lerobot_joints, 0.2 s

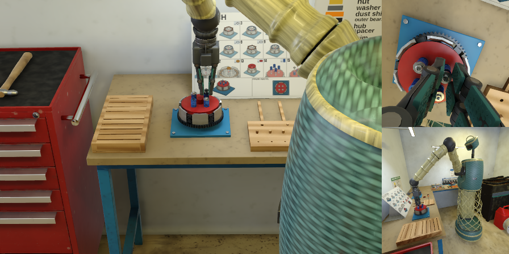R joints 122 12 -51 99 55 -47 -13, 572 -713 124, 0 1 -100, -95 -32 0, 14. Torso joints 725. Base. Camera 103 688 895, 30 -80 -53, -94 -34 -3
{"j1.pos": 122.3, "j2.pos": 11.7, "j3.pos": -51.2, "j4.pos": 99.1, "j5.pos": 54.7, "j6.pos": -46.7, "j7.pos": -13.2, "grip.pos": 13, "t1.pos": 725.2, "forward.pos": 0.0, "left.pos": 0.0, "turn_left.pos": 0.0}

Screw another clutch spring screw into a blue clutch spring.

{"j1.pos": 122.1, "j2.pos": 12.1, "j3.pos": -51.0, "j4.pos": 98.9, "j5.pos": 54.7, "j6.pos": -46.7, "j7.pos": -13.2, "grip.pos": 0, "t1.pos": 725.2, "forward.pos": 0.0, "left.pos": 0.0, "turn_left.pos": 0.0}
